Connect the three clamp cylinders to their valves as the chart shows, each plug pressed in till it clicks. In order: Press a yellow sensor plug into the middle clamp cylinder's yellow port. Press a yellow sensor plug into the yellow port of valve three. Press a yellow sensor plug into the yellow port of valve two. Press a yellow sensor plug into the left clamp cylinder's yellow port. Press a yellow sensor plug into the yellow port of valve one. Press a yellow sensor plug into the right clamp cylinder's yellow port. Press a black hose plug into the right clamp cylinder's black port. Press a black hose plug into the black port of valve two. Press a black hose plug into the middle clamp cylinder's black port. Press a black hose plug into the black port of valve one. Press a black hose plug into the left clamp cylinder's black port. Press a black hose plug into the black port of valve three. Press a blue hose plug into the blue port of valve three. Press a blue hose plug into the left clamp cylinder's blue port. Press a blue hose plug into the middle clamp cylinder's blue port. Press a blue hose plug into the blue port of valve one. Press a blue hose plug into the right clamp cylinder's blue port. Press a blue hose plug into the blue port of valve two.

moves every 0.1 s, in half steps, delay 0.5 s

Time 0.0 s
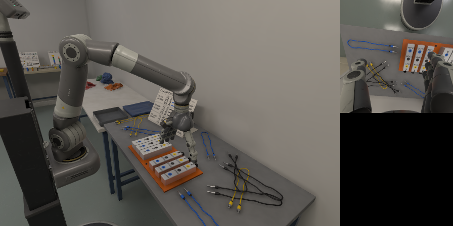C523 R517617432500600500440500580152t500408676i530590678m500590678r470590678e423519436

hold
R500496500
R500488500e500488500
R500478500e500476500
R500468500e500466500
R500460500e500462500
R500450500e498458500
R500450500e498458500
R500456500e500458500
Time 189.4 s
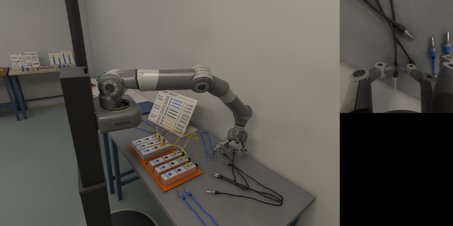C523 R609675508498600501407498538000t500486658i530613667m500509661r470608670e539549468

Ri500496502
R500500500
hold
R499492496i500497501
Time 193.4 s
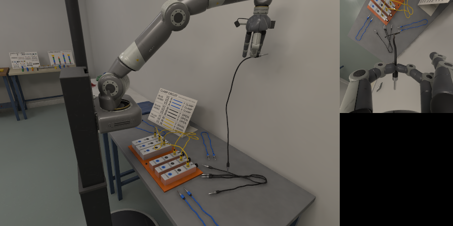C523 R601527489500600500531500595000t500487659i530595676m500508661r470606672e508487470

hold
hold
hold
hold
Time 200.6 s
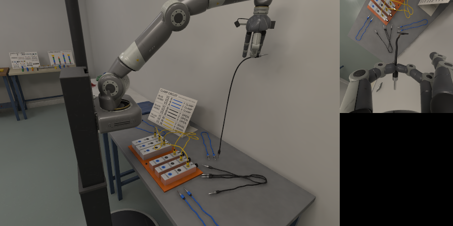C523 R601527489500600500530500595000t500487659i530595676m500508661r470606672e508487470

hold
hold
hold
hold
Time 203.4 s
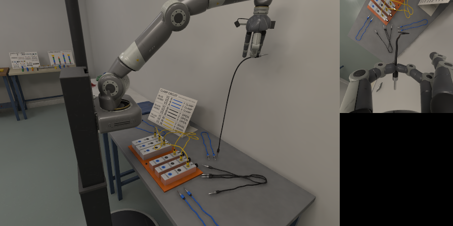C523 R601527489500600500530500595000t500487659i530595676m500508661r470606672e508487470

R490494487 B451502445
B448502443
R501500504 B452502446
B461502455
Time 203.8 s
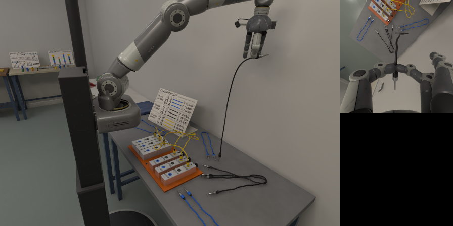C523 R600527483500600500533501594000t500487659i530595676m500508661r470606672e507487468

B476501472
R505502503 B491500491
R508502513
hold
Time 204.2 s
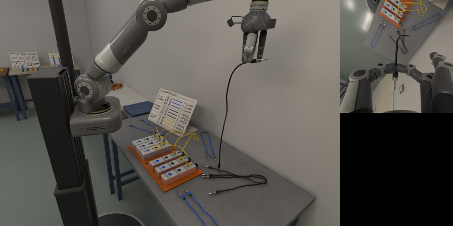C523 R577527442500600500550500586000t500487659i530595676m500508661r470606672e483487444

R498500498
hold
hold
hold
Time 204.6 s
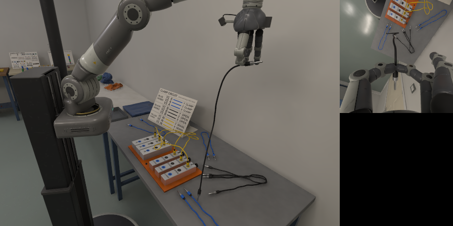C523 R570527432501600501555499584000t500487659i530595676m500508661r470606672e476487438

hold
hold
hold
R512500488501510496500
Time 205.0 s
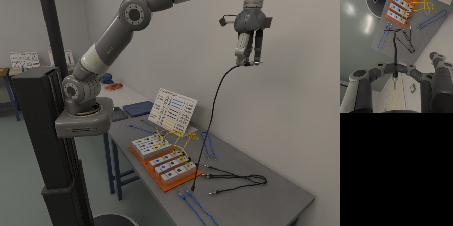C523 R570527432500600500555500584000t500487659i530595676m500508661r470606672e476487439

R526500475502522489500
R542500457503532483500
R550500445503540479500
R557500440502546475500
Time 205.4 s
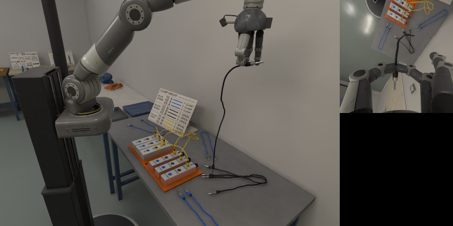C523 R570527432500600500555500584000t500487659i530595676m500508661r470606672e476487439

R561500438502550473500
R554504435502552473500
R546514436500552478500
R531534452502552486500
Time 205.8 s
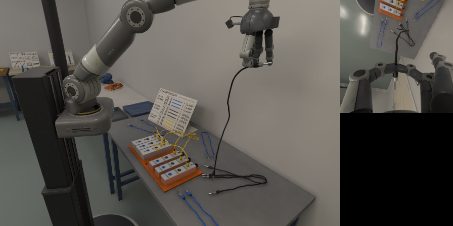C523 R577527425509600501569493572000t500487659i530595676m500508661r470606672e478489436

R516558475505552493500
R495576507508548501500
R477582534507542507500
R461582549506538509500
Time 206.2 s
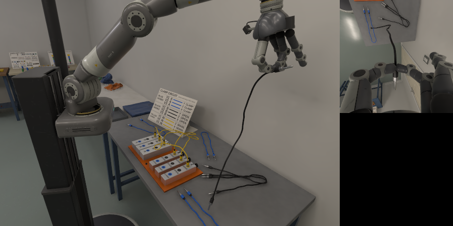C523 R591529409527596494590477536000t500487659i530595676m500508661r470606672e480492432

R454578554504538510500
R450576553501536508500e473472521
R450576553501534504500
R449574551498534500500
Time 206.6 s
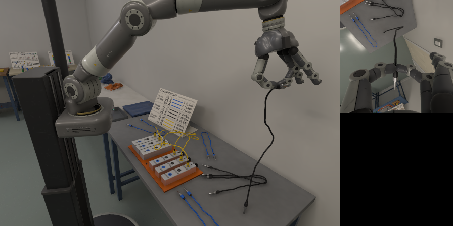C523 R591542408524596489597476504000t500487659i530595676m500508661r470606672e479491432

R452572552496534499500
R453570550497532494500
R457570545496530490500
R458568541498528486500
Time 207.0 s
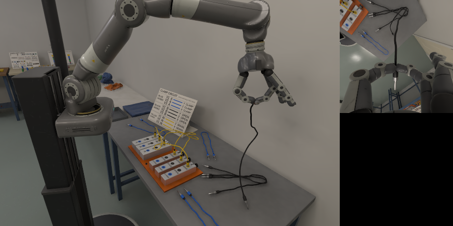C523 R581560420515598486595482476000t500487659i530595676m500508661r470606672e473485437

R458568541501524484500
R458568541505522481500
R460568539509522480500
R460570539513518480500
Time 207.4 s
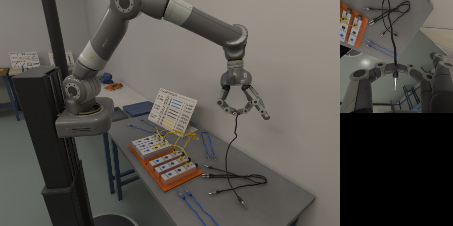C523 R571576431514597480586478453000t500487659i530595676m500508662r470606672e468480443

R460570539517514477500
R459568537521512478500
R463564532525508480500
R464560528525504482500
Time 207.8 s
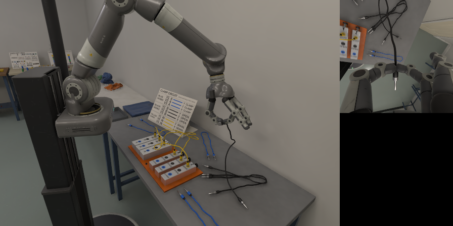C523 R562592440522595478572468438000t500487659i530595676m500508662r470606672e462476449

R465558524526500484500
R467552523528496483500
R472548517527496481500
R477542510525494482500e525520451
